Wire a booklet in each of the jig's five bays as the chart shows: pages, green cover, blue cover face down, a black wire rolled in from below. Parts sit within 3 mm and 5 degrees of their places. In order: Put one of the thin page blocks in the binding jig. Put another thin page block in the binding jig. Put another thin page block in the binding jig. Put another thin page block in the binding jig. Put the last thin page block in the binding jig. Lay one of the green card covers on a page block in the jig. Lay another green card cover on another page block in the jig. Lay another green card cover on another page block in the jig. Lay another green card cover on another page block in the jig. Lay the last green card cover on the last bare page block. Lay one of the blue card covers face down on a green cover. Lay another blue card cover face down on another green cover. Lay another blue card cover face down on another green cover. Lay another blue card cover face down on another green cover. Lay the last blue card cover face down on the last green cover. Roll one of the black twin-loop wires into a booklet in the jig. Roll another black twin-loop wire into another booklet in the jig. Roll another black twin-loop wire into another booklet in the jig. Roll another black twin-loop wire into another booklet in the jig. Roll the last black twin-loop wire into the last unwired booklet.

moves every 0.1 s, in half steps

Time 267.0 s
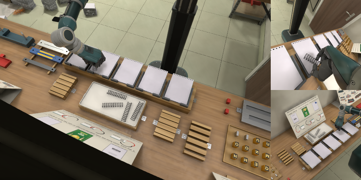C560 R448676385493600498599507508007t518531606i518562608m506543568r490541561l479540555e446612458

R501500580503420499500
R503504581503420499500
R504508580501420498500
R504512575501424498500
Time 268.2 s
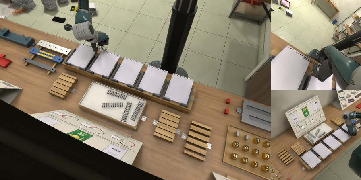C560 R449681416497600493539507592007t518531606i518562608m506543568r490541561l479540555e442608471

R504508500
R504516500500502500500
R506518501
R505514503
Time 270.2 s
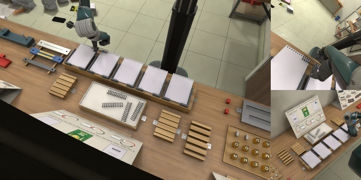C560 R450680417494599484539517590015t517526606i517569608m506543574r490540566l478539559e442605477

R514482531440500524500i500498500m500500501r499500500l501500500
R514492531432500527500i500498499m500501500
R515498525432500527500i500499500m500500501r500500501
R512500517440500523500
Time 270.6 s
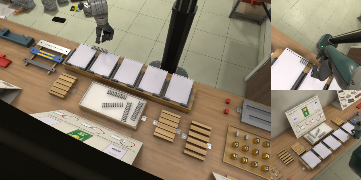C560 R451677422475577442531563571012t517528606i517566607m506544574r490540566l479539559e442587499

R509502513449498518500
R507504512455498516500
R508506511459500516500
R507506508464500514500
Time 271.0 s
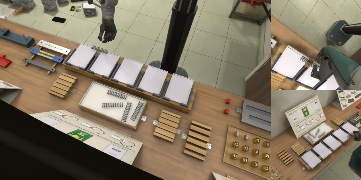C560 R452677423467549419520587545012t517528606i517566608m506543574r490540566l479539559e444578505

R505506507464500514500
R504506506464500514500
R503508504464500514500
R502508501464500516500
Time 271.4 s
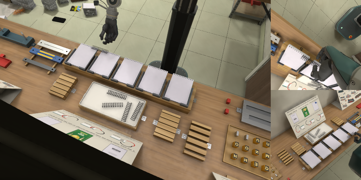C560 R452678424463524410511597521012t517528606i517566608m506543574r490540566l479539559e444580505

R505508498461500517500
R504510497456500517500
R500518491448500520500
R500524487445498522500e504594464
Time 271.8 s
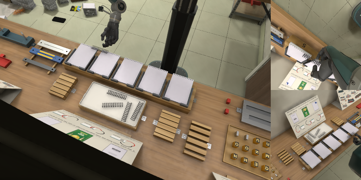C560 R452680424462489408497599489012t517528606i517566608m506543574r490540566l479539559e444593501

R502522487456498517500
R502514487472500511500
R503508495488500506500
hold
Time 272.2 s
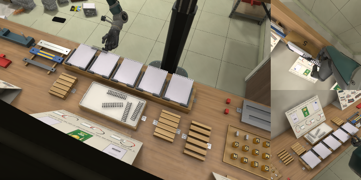C560 R452683422465465413489594467012t517528606i517566608m506543574r490540566l479539559e445606496

hold
hold
hold
R499498497
hold
